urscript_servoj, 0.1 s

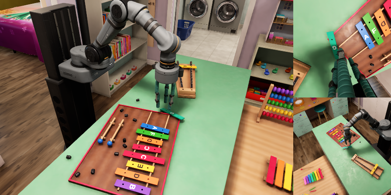R joints 17 -12 30 92 -18 67 -36, 600 -81 69, 1 0 -100, 21 -98 0, 47. Torso joints 701. Base. Camera 877 -822 665, -36 73 -58, 89 46 2
servoj([0.2916, -0.2008, 0.5247, 1.6118, -0.3211, 1.1723, -0.6264])
rq_move(162)
set_torso([0.701])
set_base([0.000, 0.000, 0.0000])

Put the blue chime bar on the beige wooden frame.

servoj([0.3520, -0.1606, 0.5706, 1.5358, -0.3387, 1.2020, -0.7066])
